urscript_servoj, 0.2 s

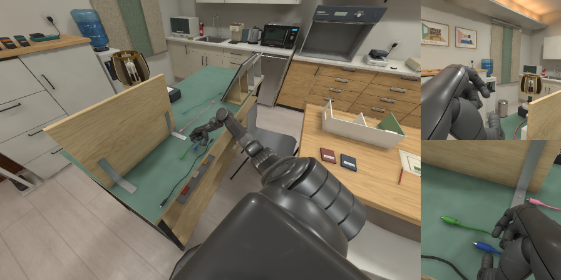R joints 22 39 3 71 77 -78 -22, 479 -378 33, -15 48 -87, 95 30 0, 15, tips 17 25 107, 17 68 108, 6 43 75, -10 40 66, -22 39 60. L joints 1 63 40 117 113 -53 15, 388 334 453, 38 -79 -48, -79 0 -62, 15, tips 18 -26 107, 17 -68 108, 7 -44 74, -10 -41 66, -21 -39 60. Torso joints 373. Base. Head -44 45. Camera 50 -56 608, 50 -49 -71, -70 -71 0
servoj([0.3795, 0.6842, 0.0501, 1.2472, 1.3424, -1.3695, -0.3897]) # right
rq_move(214) # right
set_thumb([0.017, 0.025, 0.107]) # right
set_index([0.017, 0.068, 0.108]) # right
set_middle([0.006, 0.043, 0.075]) # right
set_ring([-0.010, 0.040, 0.066]) # right
set_little([-0.022, 0.039, 0.060]) # right
servoj([0.0158, 1.1019, 0.6963, 2.0379, 1.9718, -0.9225, 0.2646]) # left
rq_move(215) # left
set_thumb([0.018, -0.026, 0.107]) # left
set_index([0.017, -0.068, 0.108]) # left
set_middle([0.007, -0.044, 0.074]) # left
set_ring([-0.010, -0.041, 0.066]) # left
set_little([-0.021, -0.039, 0.060]) # left
set_torso([0.373])
set_base([0.000, 0.000, 0.0000])
set_head([-0.7744, 0.7881])

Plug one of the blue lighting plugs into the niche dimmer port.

servoj([0.3872, 0.6588, 0.0333, 1.2097, 1.3279, -1.3430, -0.4167]) # right
set_index([0.017, 0.069, 0.108]) # right
set_middle([0.006, 0.044, 0.075]) # right
set_ring([-0.010, 0.040, 0.067]) # right
set_little([-0.021, 0.039, 0.059]) # right
rq_move(216) # left
